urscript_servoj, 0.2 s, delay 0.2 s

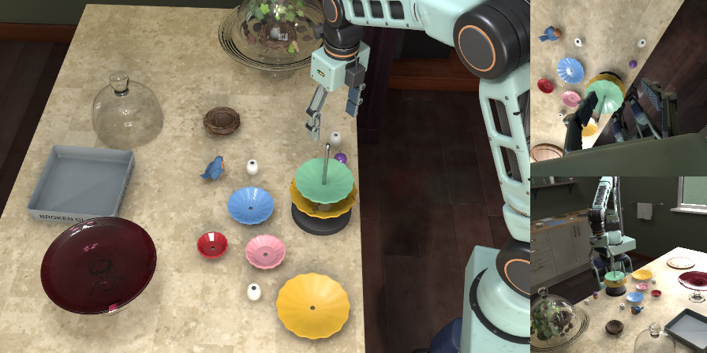R joints 26 23 -18 99 8 59 -11, 397 -318 206, 1 -1 -100, -59 -81 0, 95. Torso joints 441. Base. Camera 304 623 1143, 16 -62 -77, -97 -24 0
servoj([0.4625, 0.3943, -0.3171, 1.7357, 0.1413, 1.0233, -0.1964])
rq_move(79)
set_torso([0.441])
set_base([0.000, 0.000, 0.0000])

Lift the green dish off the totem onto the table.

servoj([0.3502, 0.2354, -0.3074, 1.7830, 0.0813, 1.1335, -0.0510])
rq_move(2)
